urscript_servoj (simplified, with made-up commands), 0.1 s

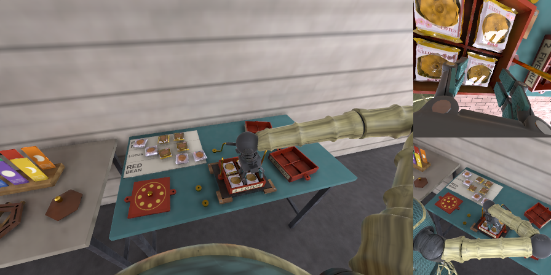R joints 111 59 52 133 79 83 -110, 532 -301 69, 2 -27 -96, 5 -96 27, 65. Torso joints 619. Base. Head -10 41. Camera 134 -14 696, 74 -13 -66, -17 -98 0
servoj([1.9399, 1.0231, 0.9081, 2.3212, 1.3706, 1.4468, -1.9134])
rq_move(107)
set_torso([0.619])
set_base([0.000, 0.000, 0.0000])
set_head([-0.1738, 0.7216])

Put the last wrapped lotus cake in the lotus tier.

servoj([1.9448, 1.0318, 0.9008, 2.3189, 1.3657, 1.4515, -1.9266])
set_base([0.000, 0.000, -0.0002])
set_head([-0.1714, 0.7216])
